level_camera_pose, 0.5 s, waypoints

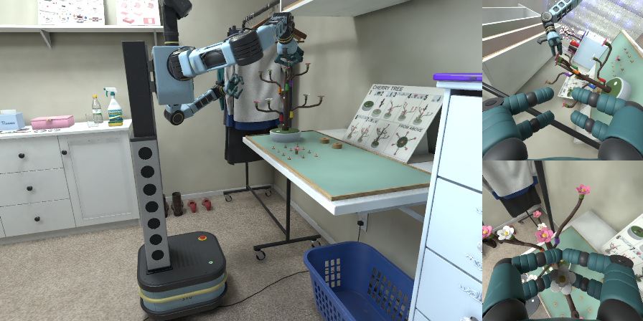R 224 -21 1422, 27 70 66, 92 0 -38, 0, tips 19 -7 108, 19 7 108, -19 11 109, -19 -12 110. L 0 76 1698, 66 -18 -73, -21 89 -40, 20, tips 19 18 109, 19 -18 109, -19 -19 109, -19 19 109. Base. Camera 1168, -1 29 96, 100 3 0
R556495606527570566592500462000t500500500i500500500m500500500r500500500 L500519674566482427479589460020t500500500i500500500m500500500r500500500 B500500500

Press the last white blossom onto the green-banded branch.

R556497605528570566592500461000t500500499i500499499m500497498r500504498 L500519674566482427479589460021t500501499
